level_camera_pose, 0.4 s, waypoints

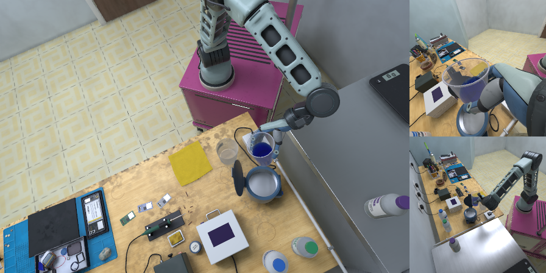R 86 701 250, -28 64 -72, -84 20 50, 55, tips 12 5 105, 18 74 105, 3 72 106, -10 69 102, -23 71 92. Camera 959, -12 91 40, 99 14 0
R521675312472564428416520550055t500500500i500500500m500500500r500500500l500500500

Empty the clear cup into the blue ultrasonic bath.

R537687299485563424420537547041t501517499i500490500m500493499
